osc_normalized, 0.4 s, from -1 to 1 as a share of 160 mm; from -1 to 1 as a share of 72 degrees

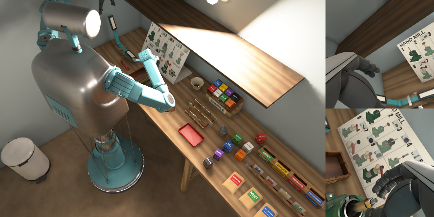R 449 -113 994, 0 -6 -100, 98 18 -1, 31, tips 15 23 124, 25 68 125, 7 69 125. L 494 263 1275, 0 0 -100, -100 0 0, 96, tips 15 12 123, 21 -106 124, 4 -106 125. Base. Camera -426 -781 2069, 49 34 -81, 56 -83 -1

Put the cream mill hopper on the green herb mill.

[0.280, -0.352, 0.025, 0.013, 0.000, -0.107, -0.73, -0.001, -0.135, 0.002, 0.001, 0.128, 0.003, 0.000, 0.138, 0.002, 0.000, 0.000, 0.000, 0.000, 0.000, 0.000, -1.00, 0.000, 0.000, 0.000, 0.000, 0.000, 0.000, 0.000, 0.000, 0.000, 0.000, 0.000, 0.000]
